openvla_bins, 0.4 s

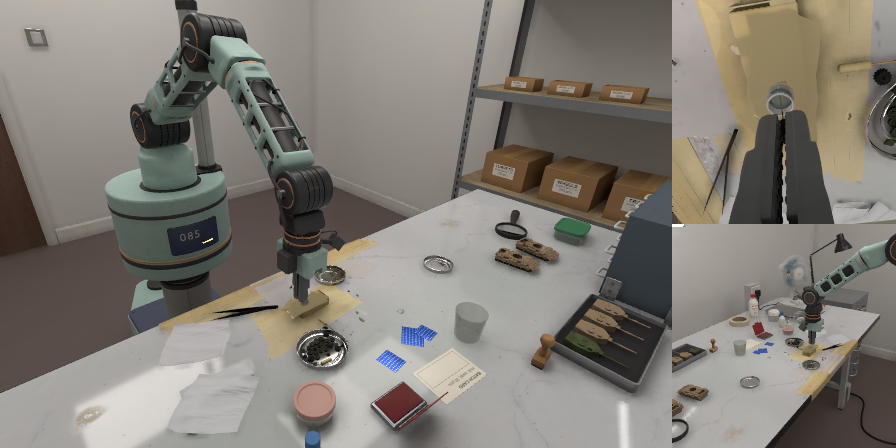R -68 153 726, -6 91 41, 71 33 -62, 3. Camera 484, 2 -90 -44

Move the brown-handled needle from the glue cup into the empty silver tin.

127 117 121 128 128 128 0
